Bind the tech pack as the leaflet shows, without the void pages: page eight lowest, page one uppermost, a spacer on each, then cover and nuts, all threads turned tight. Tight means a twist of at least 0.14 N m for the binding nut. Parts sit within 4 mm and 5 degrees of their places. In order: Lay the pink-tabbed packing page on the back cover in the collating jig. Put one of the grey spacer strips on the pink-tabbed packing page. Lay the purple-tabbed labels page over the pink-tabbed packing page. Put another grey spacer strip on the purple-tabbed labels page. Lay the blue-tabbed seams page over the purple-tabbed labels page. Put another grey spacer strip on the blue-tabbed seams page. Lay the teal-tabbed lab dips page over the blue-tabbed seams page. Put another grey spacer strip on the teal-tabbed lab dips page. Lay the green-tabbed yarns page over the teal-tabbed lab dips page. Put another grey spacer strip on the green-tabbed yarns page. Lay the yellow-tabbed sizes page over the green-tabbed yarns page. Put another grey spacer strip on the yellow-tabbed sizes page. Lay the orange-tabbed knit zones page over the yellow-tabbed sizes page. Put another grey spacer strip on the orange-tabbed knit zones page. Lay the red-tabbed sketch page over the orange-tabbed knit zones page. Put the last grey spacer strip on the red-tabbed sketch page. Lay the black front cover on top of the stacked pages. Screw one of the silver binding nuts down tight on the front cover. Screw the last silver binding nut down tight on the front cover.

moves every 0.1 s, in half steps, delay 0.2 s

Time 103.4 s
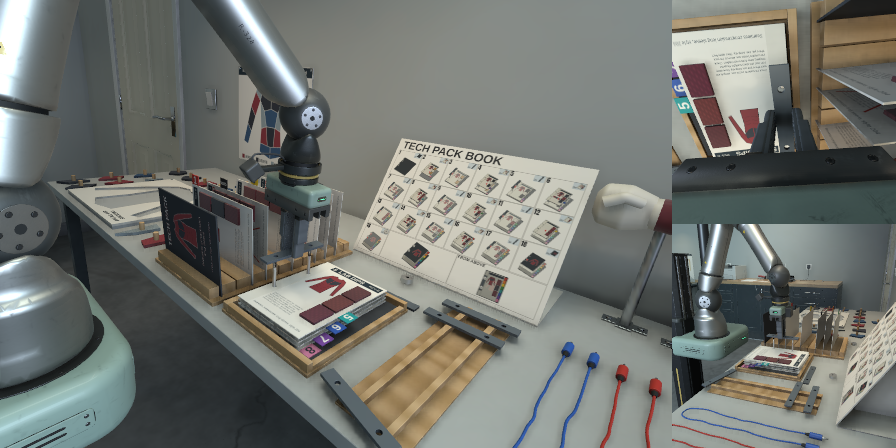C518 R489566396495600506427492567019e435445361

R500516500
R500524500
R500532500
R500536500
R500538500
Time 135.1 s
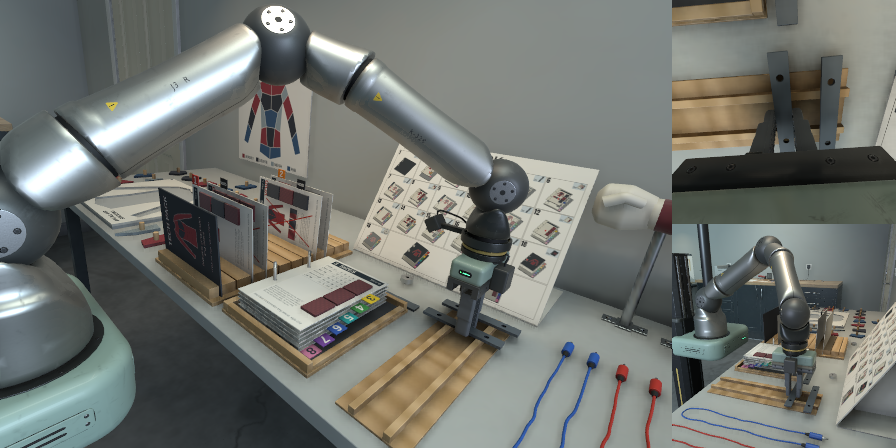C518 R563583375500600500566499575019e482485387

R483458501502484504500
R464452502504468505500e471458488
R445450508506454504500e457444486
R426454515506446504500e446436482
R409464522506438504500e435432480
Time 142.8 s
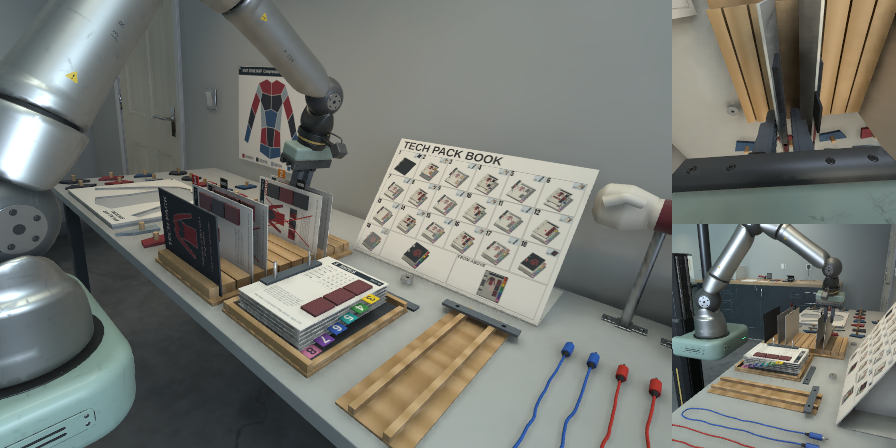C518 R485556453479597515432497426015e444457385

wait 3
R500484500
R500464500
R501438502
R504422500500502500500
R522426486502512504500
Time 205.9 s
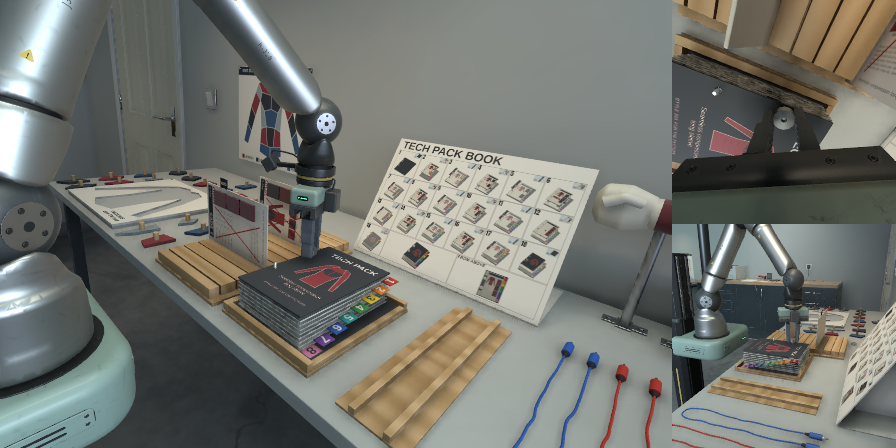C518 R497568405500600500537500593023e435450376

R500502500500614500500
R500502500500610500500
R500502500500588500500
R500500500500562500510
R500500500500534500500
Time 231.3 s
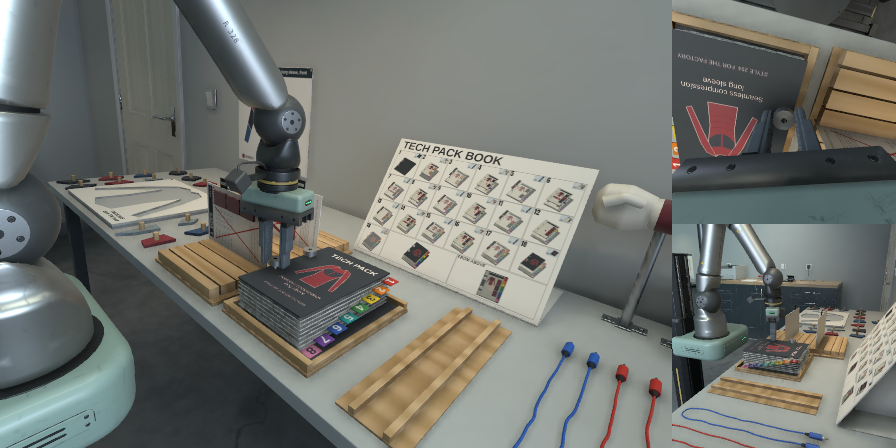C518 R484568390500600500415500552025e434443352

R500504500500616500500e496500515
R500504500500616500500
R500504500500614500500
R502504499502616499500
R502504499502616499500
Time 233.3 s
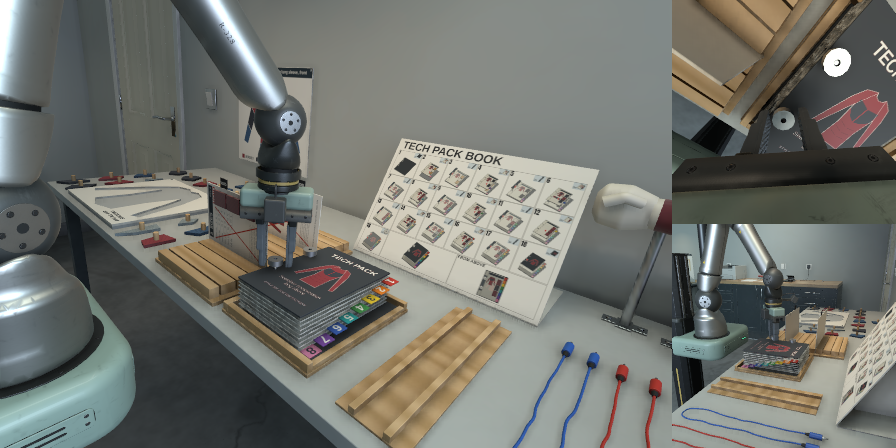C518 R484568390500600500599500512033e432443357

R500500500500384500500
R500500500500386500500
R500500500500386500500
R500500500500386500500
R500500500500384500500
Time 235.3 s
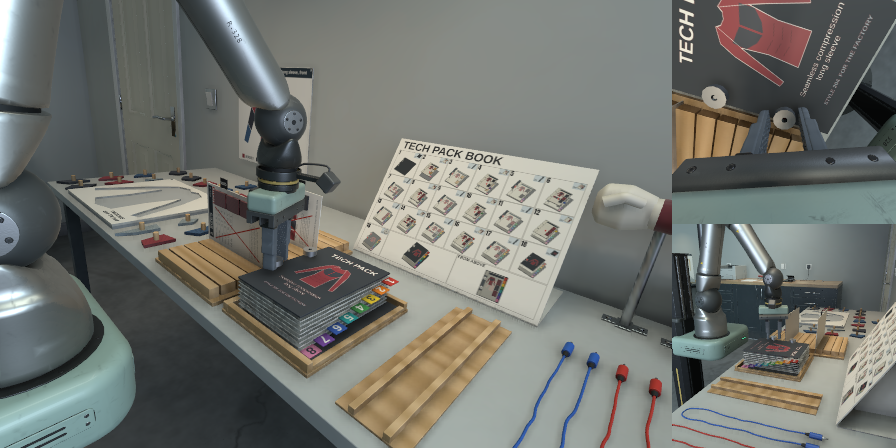C518 R484568390500600500478500402033e436443351

R500500500500450500467
R500500500500478500500
R500500500500494500500
hold
hold
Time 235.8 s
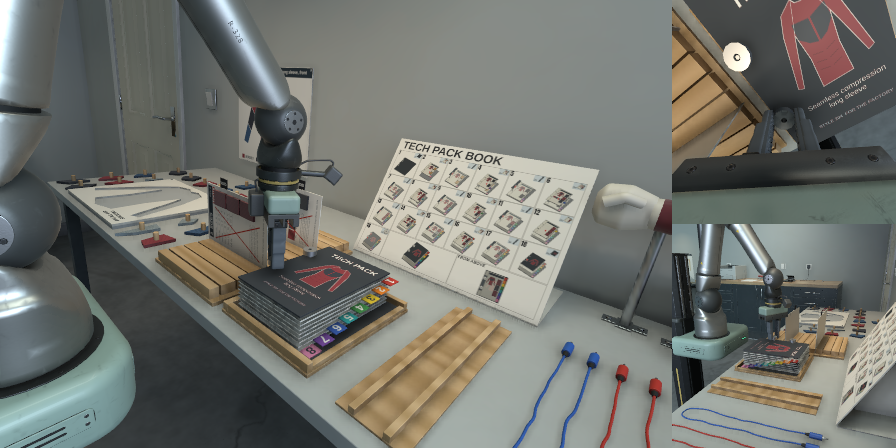C518 R484568390500600500532500405023e437443351

hold
R500500500500528500500
R500500500500558500500
R500500500500584500500
R500500500500604500500
R500500500500612500500
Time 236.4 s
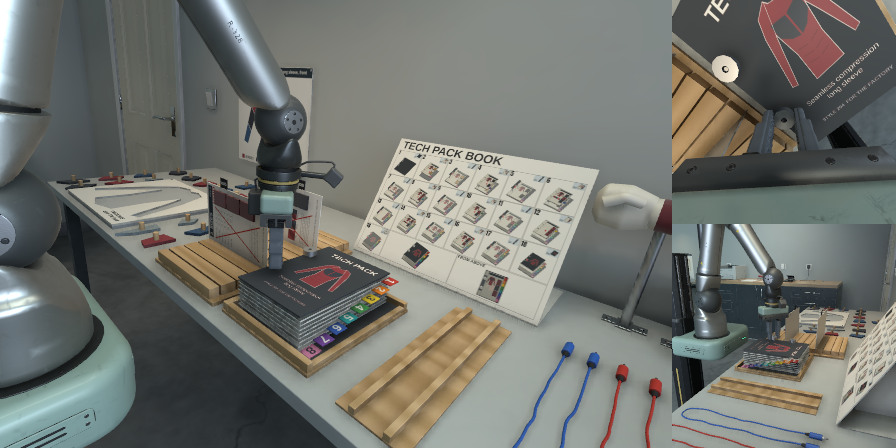C518 R484568390500600500503500400023e436443351

R500500500500614500500
R500500500500614500500
R500500500500614500500
R500500500500614500500
R500500500500614500500
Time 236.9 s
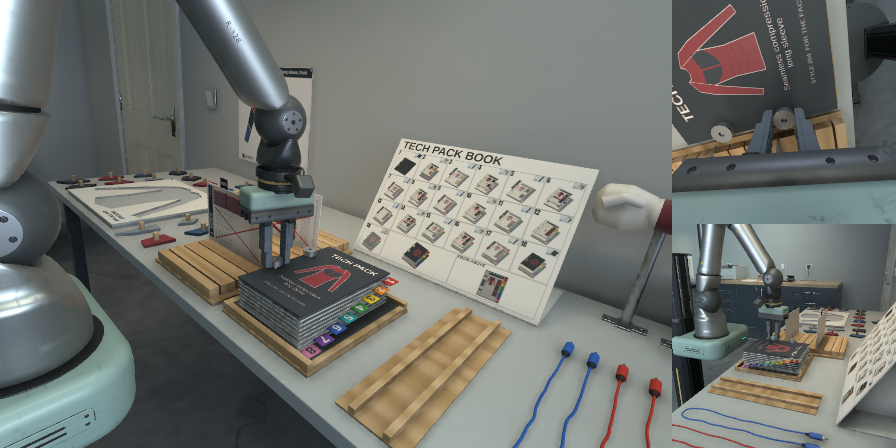C518 R484568390500600500414500449023e435443352

R500500500500614500500
R500500500500614500500
R500500500500614500500
R500500500500614500500
R500500500500614500500
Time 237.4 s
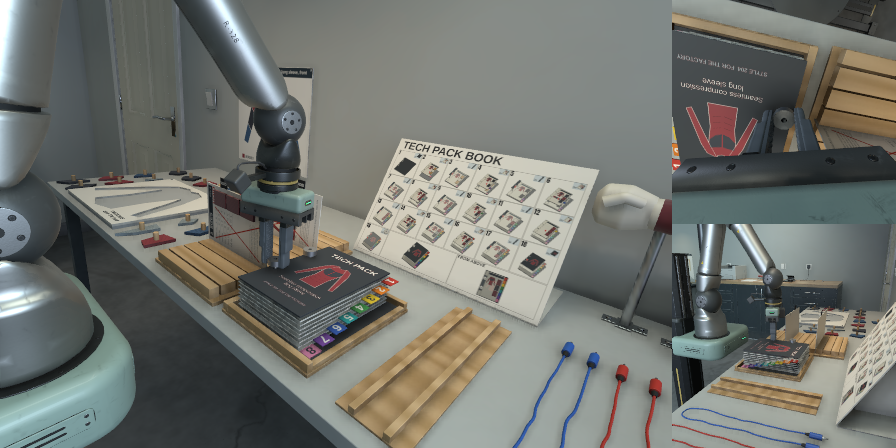C518 R484568390500600500415500553023e434443353

R502500499500614500500
R502500499500614500500
R502500499500614500500
R502500499500614500500e491502510
R502500499500614500500
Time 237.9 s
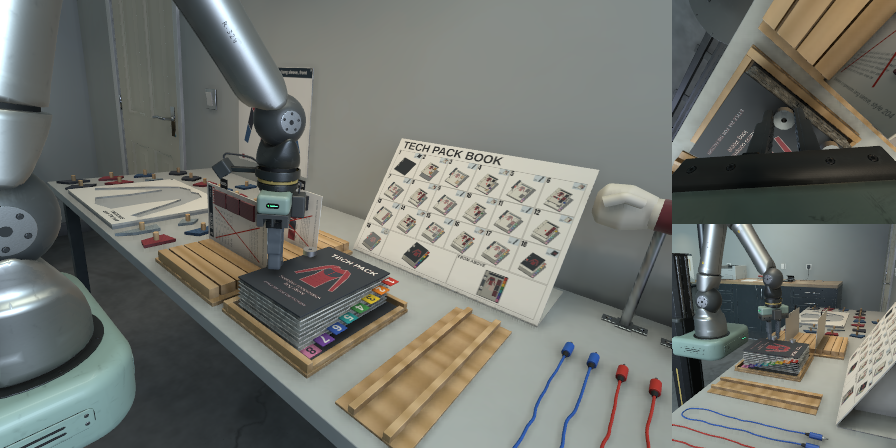C518 R484568390500600500507500600023e434443354

R500500500500614500500
R502500499500614500500
R502500499500614500500
R502500499500610500500
R500500500500588500500
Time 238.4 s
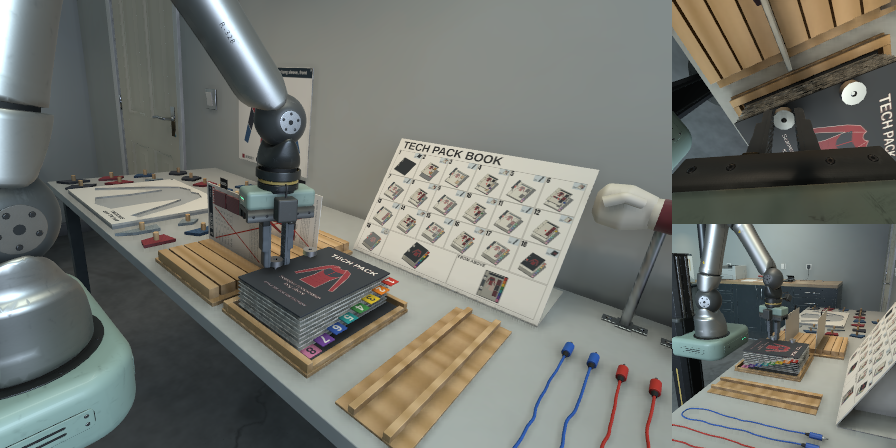C518 R484568390500600500592500540023e432443356

R500500500500562500510
R500500500500534500500
hold
hold
R500500500500494500500
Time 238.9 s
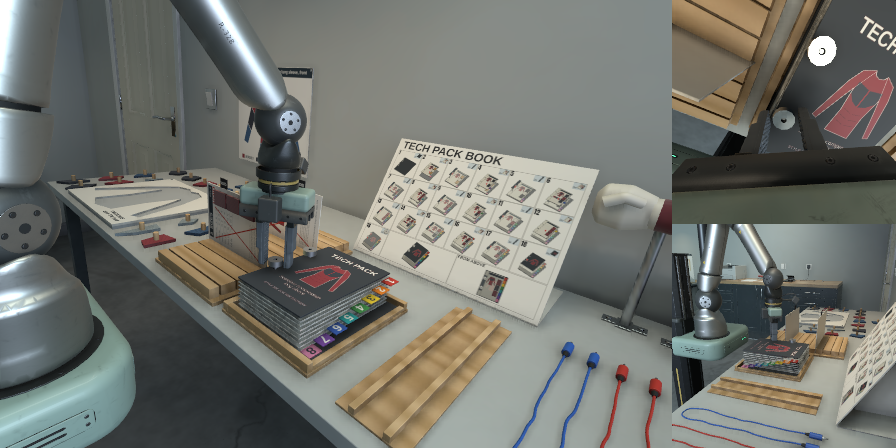C518 R484568390500600500598500480033e431444357

R500500500500468500500
R500500500500438500500
R500500500500412500500
R500500500500394500500
R500500500500388500500
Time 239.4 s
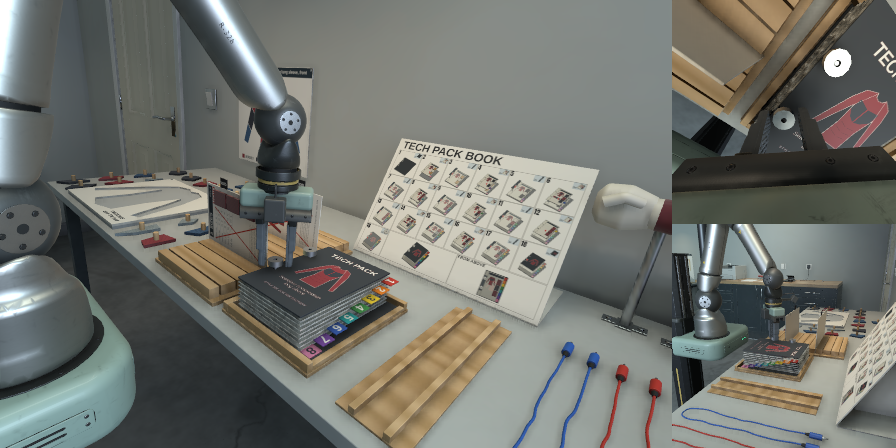C518 R484568390500600500599500513033e432444357

R500500500500386500500
R500500500500384500500
R500500500500386500500
R500500500500386500500
R500500500500384500500
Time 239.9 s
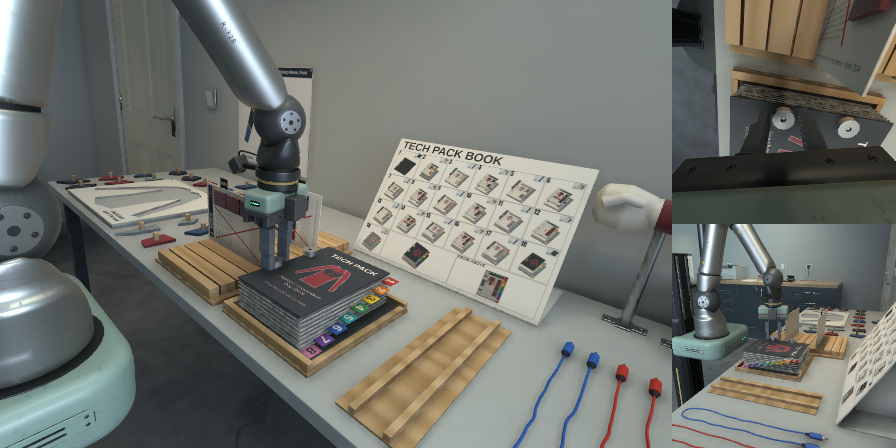C518 R484568390500600500536500593033e433443355

R500500500500386500500
R500500500500386500500
R500500500500386500500
R500500500500386500500
R500500500500384500500
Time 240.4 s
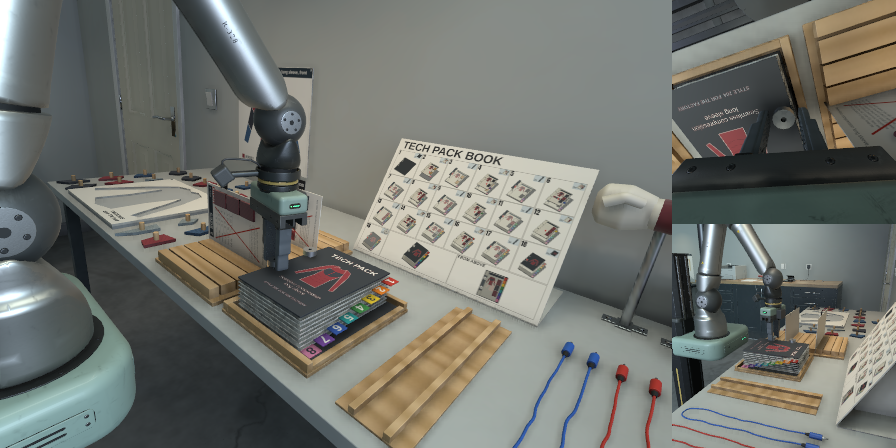C518 R484568390500600500433500575033e434443353

R500500500500384500500
R500500500499386498500
R500500500499386498500
R500500500500386500500
R500500500500386500500
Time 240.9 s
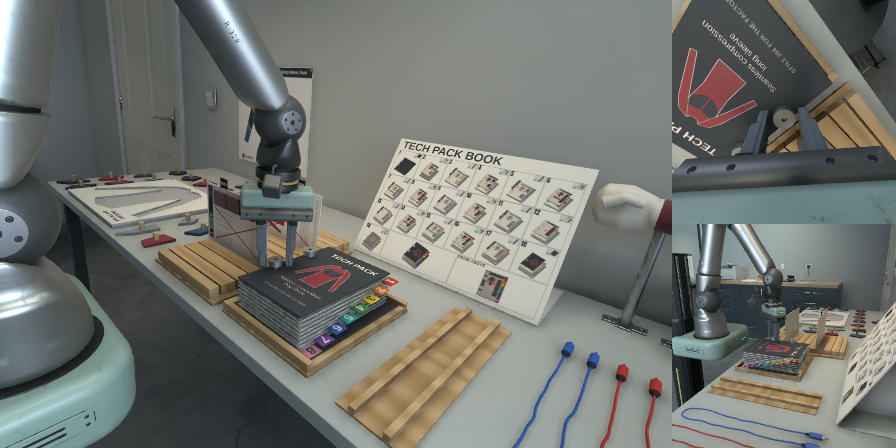C518 R484568390500600500403500475033e435443352

R500500500500386500500
R500500500500384500500
R500502500500384500500
R500500500500392500500
R500500500500418500500
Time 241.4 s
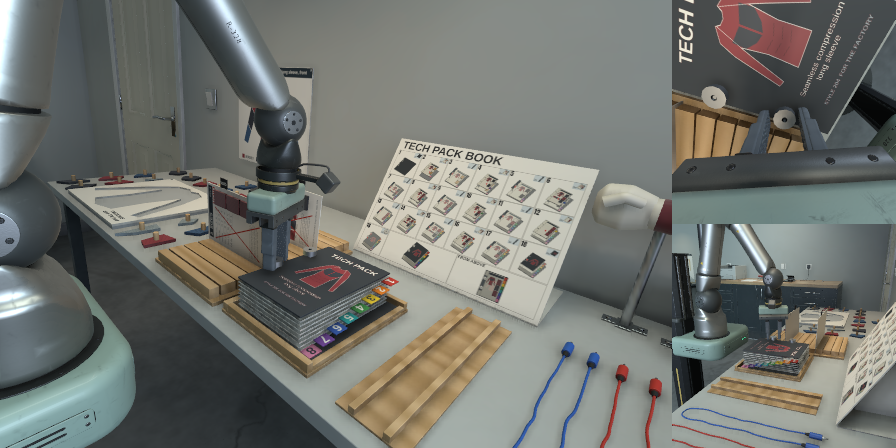C518 R484568390500600500478500402033e436443351

R500500500500450500467
R500500500500476500500
hold
hold
hold
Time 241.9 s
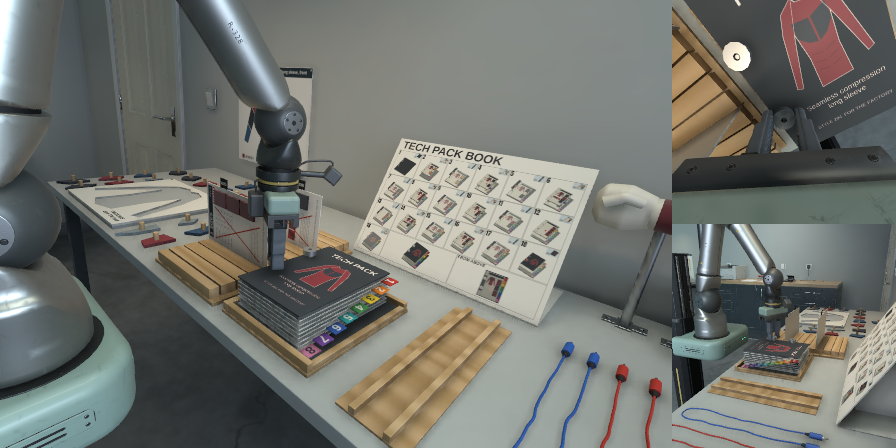C518 R484568390500600500532500405025e436443351

hold
R500500500500528500500
R500500500500558500500
R500500500500584500500
R500500500500604500500
R500500500500612500500
R500500500500614500500
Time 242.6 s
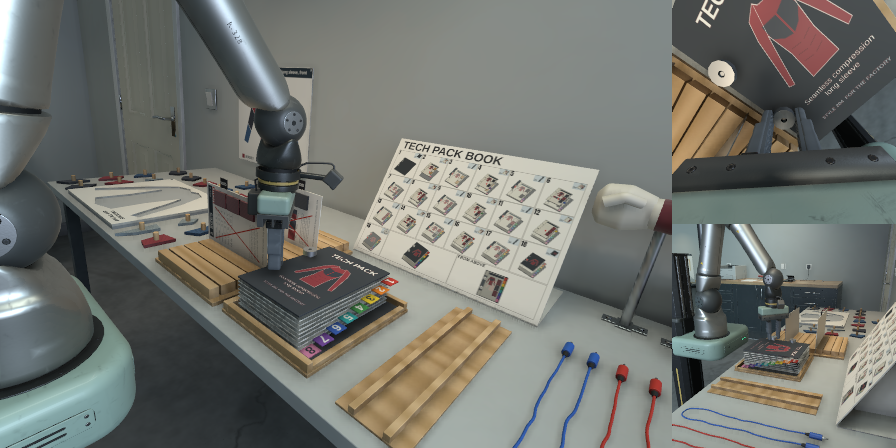C518 R484568390500600500493500400025e436443351

R500500500500614500500
R500500500500614500500
R500500500500614500500
R500500500500614500500
R500500500500614500500
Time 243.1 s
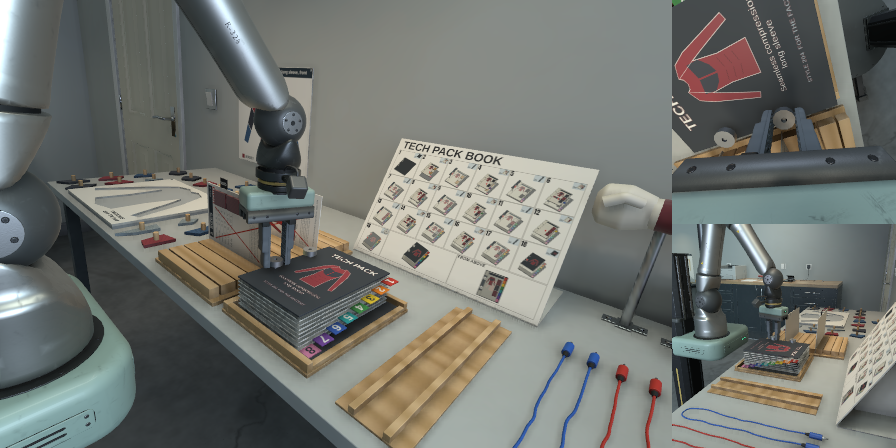C518 R484568390500600500409500459025e435443352

R500500500500614500500
R500500500500614500500
R500500500500614500500
R502500499500614500500
R502500499500614500500
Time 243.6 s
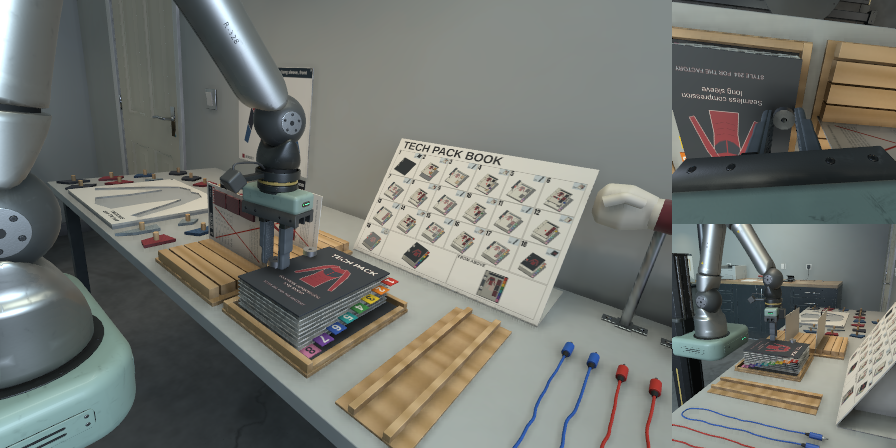C518 R484568390500600500421500562025e434443353

R500500500500614500500
R500500500500614500500
R500500500500614500500
R502500499500614500500e492500512
R502500499500614500500
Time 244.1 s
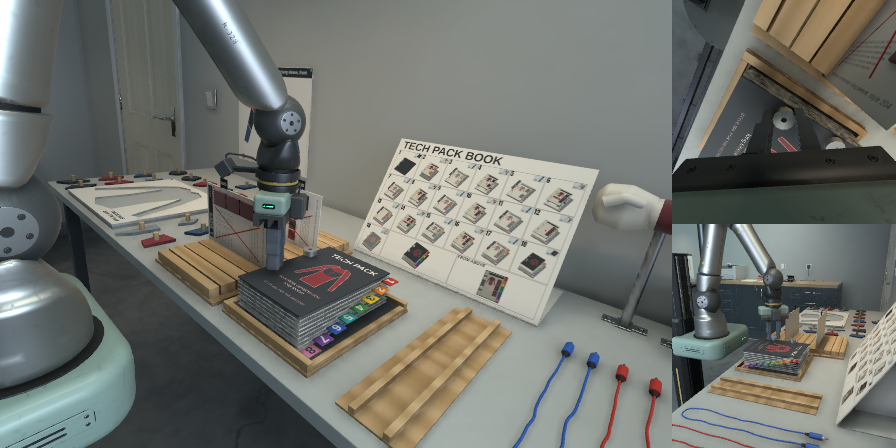C518 R484568390500600500518500598025e433443354

R500500500500614500500
R500500500500614500500
R500500500500610500500
R500500500500588500500
R500500500500562500510
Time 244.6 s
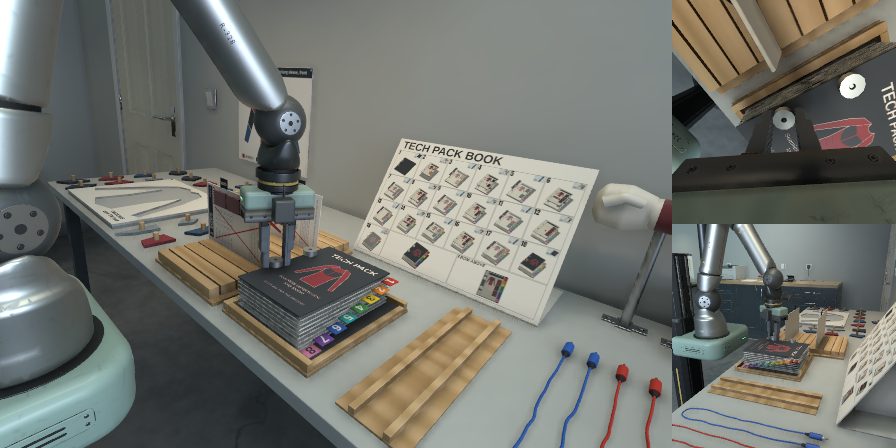C518 R484568390500600500595500530025e432443357

R500500500500534500508
hold
hold
R500500500500494500500
R500500500500468500500
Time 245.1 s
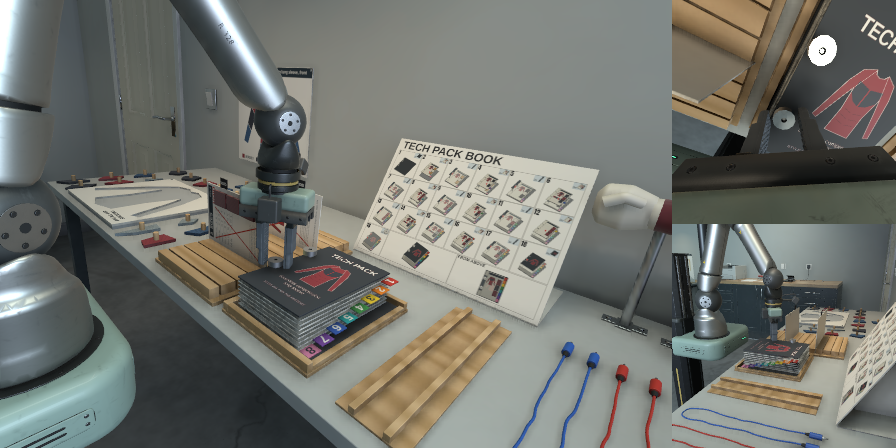C518 R484568390500600500598500480033e431444358

R502500499500438500500
R500500500500412500500
R500500500500394500500
R500500500500388500500
R500500500500386500500
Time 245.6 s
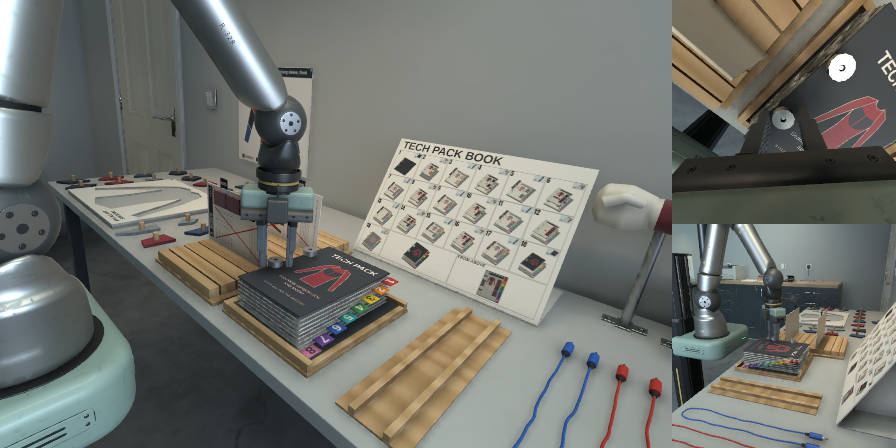C518 R484568390500600500597500523033e432444357

R500500500500386500500
R500500500500384500500
R500500500500384500500
R500500500500386500500
R500500500500386500500
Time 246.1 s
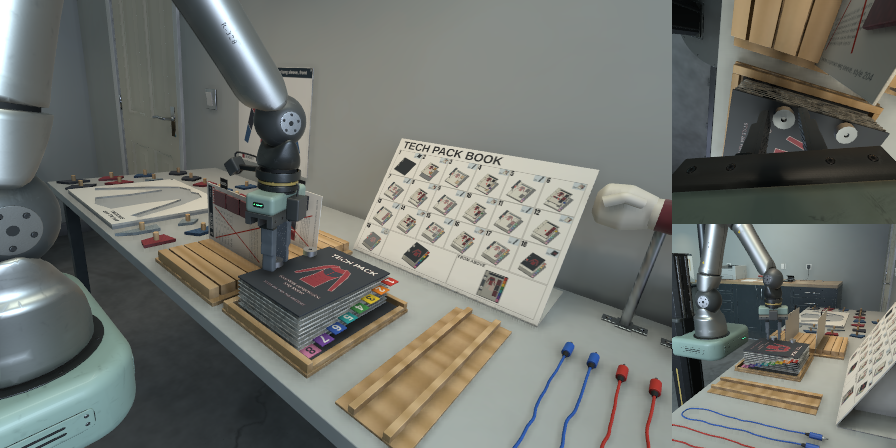C518 R484568390500600500525500597033e433443355

R500500500500384500500
R500500500500384500500
R500500500500386500500
R500500500500386500500
R500500500500386500500
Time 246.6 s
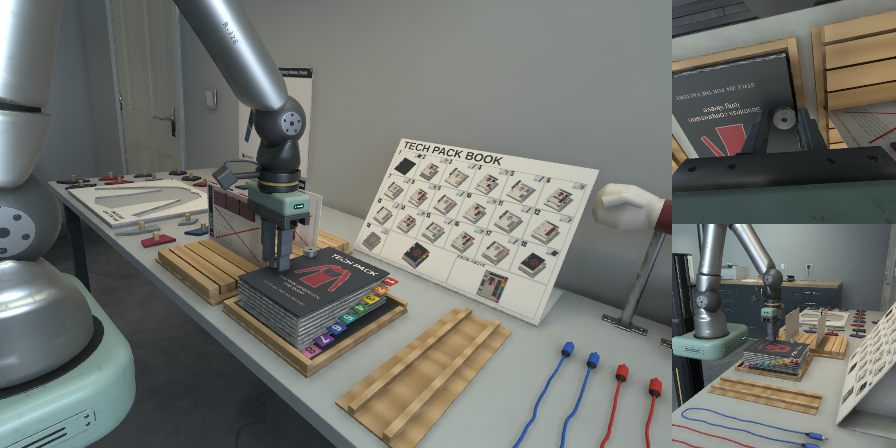C518 R484568390500600500425500567033e434443353

R500500500500386500500
R500500500499384498500
R500500500499384498500
R500500500500386500500
R500500500500386500500
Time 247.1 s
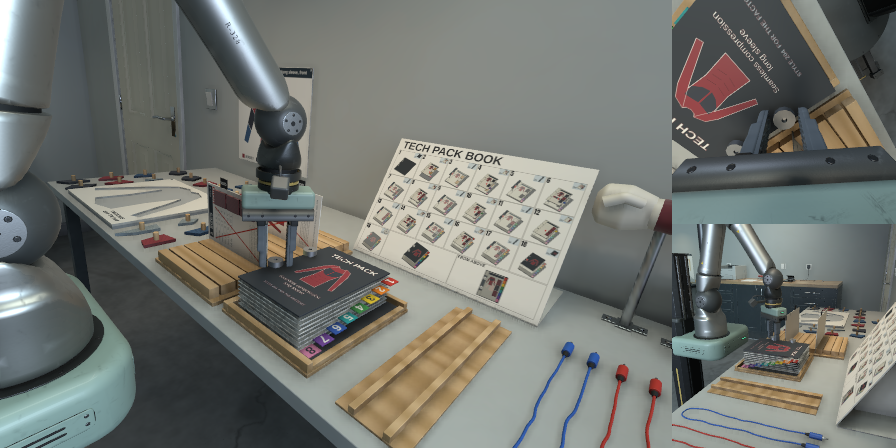C518 R484568390500600500407500464033e435443352

R500500500500386500500
R500500500500386500500
R500502500500390500500
R500500500500418500500
R500500500500452500467
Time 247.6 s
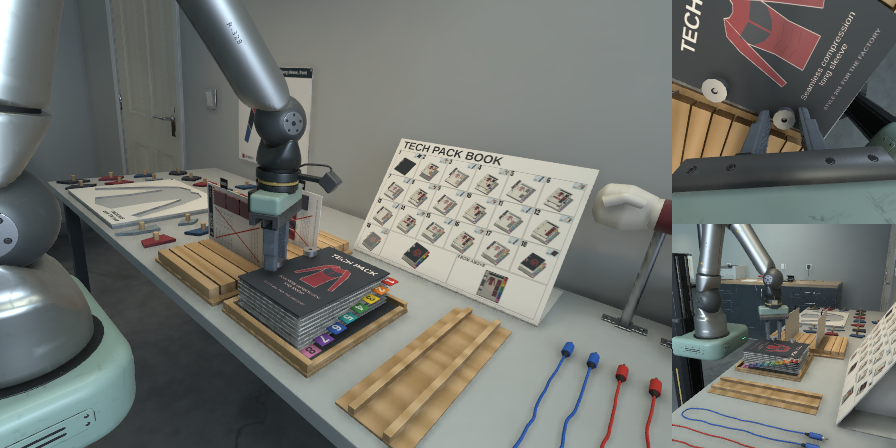C518 R484568390500600500489500401033e436443351

R500500500500478500500
hold
hold
R500500500500500500500
hold
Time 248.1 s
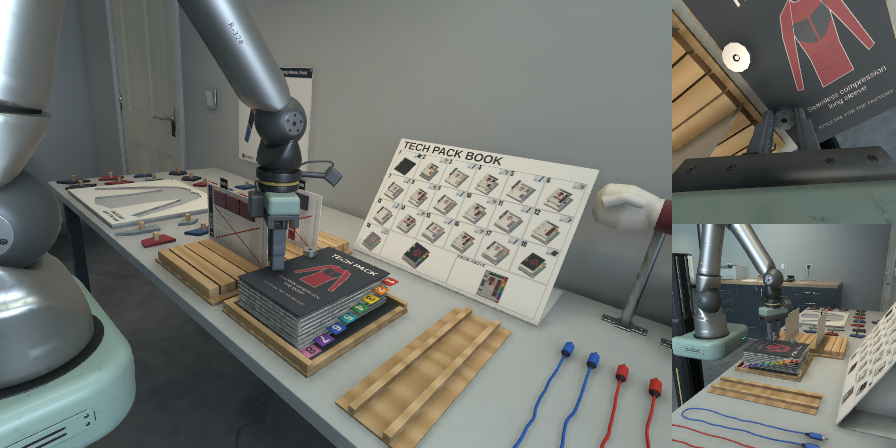C518 R484568390500600500532500405024e437443351

hold
R500500500500528500500
R500500500500558500500
R500500500500584500500
R500500500500604500500
R500500500500612500500
R500500500500612500500
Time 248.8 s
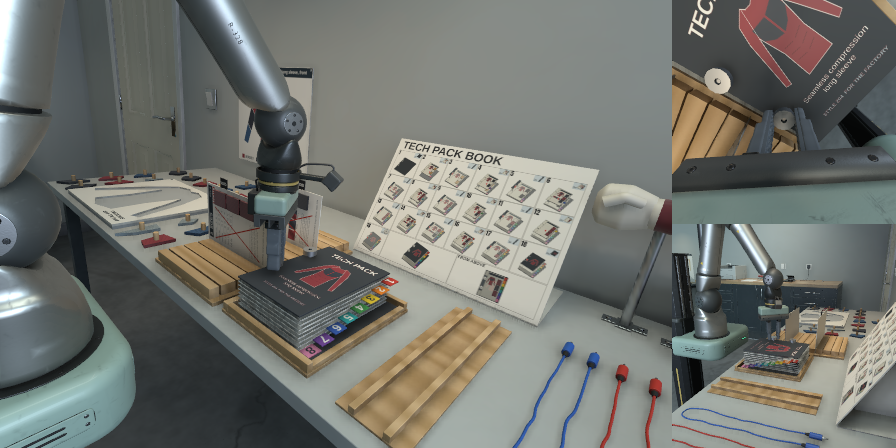C518 R484568390500600500483500402024e436443351

R500500500500614500500
R500500500500614500500
R500500500500614500500
R501500502500614500500
R501500502500614500500
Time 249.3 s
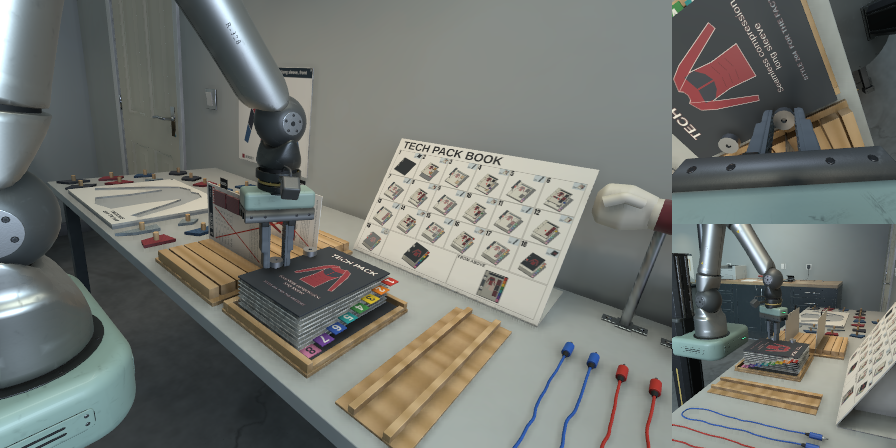C518 R484569390500600500405500469024e435443352

R501500502500614500500
R500500500500614500500
R500500500500614500500
R502500499500614500500
R502500499500614500500
